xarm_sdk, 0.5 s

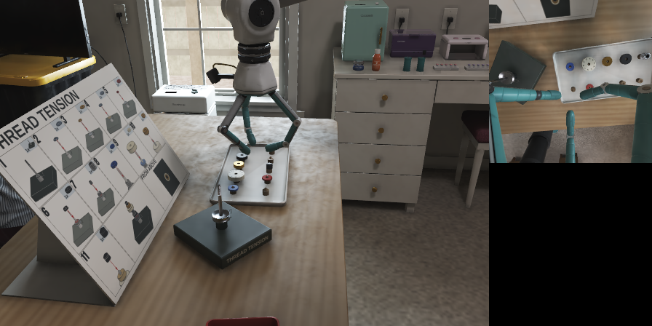R 552 -201 90, 0 0 -100, -44 -90 0, 37, tips 0 -25 167, 22 13 167, -22 12 167. Base. Camera 300 582 494, 30 -84 -45, -95 -32 -3
arm.set_servo_cartesian([552.1, -200.8, 89.8, -179.9, -0.1, -26.2])
arm.set_gripper_position(181)
arm.move_thumb(0.0, -25.0, 167.3)
arm.move_index(21.5, 12.9, 167.3)
arm.move_middle(-21.6, 12.2, 167.2)
base.move(0.0, 0.0, 0.0)

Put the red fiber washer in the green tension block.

arm.set_servo_cartesian([545.9, -258.7, 22.8, -179.7, 0.1, -24.5])
arm.move_thumb(0.0, -24.7, 166.6)
arm.move_index(21.6, 13.0, 167.2)
arm.move_middle(-21.3, 11.6, 167.1)
